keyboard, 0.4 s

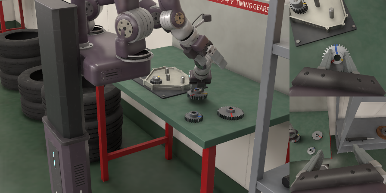R 227 462 1350, 64 73 24, 52 -18 -83, 94. L 238 739 1792, -3 81 58, 100 1 3, 37. Base. Camera 797, 0 40 92, 100 1 0

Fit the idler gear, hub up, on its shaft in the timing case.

R> a1 L> a8 r39 w20 k1 e26 j1 x10
